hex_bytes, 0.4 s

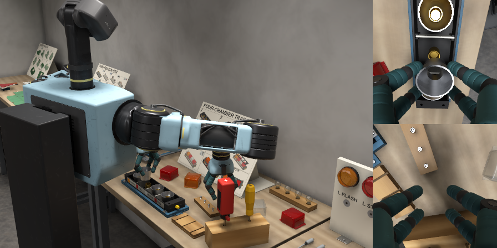R 111 701 1298, 0 100 0, 99 0 12, 30, tips 18 -23 131, 19 23 131, -19 23 131, -19 -24 131. L -165 712 1515, -1 100 0, -79 0 -61, 31, tips 19 23 130, 19 -23 131, -19 -24 131, -19 24 131. Base. Camera 1666, 0 33 94, 100 1 0

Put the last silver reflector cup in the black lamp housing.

800800800800800800B9D8008008008008008008008008008008008008237F8811807809800DB9800800800800800800800800800800800800800800800
